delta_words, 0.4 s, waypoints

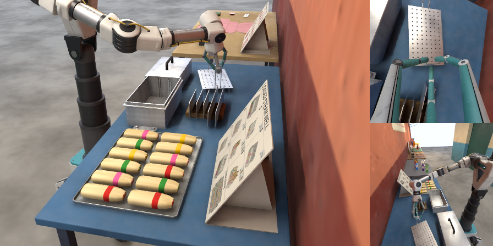R 150 562 1538, 17 86 48, 90 6 -43, 20, tips 0 -15 200, 15 8 200, -15 8 200. Base. Camera 689, -1 49 87, 100 1 0

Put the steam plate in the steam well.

R right 0 close 12t500503500i493496500m506497500 B500500500
